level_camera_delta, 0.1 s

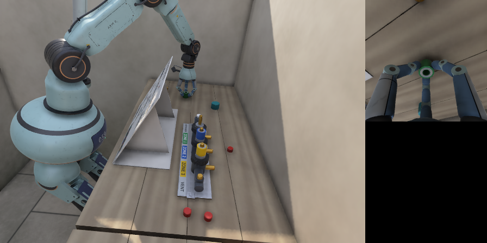R 58 493 1084, 0 100 0, 87 0 49, 26, tips 0 -21 146, 19 11 146, -18 11 146. Base. Camera 521, 4 53 85, 100 -8 0

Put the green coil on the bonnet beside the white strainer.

R502479485500500500485t500510496i488493494m512493495
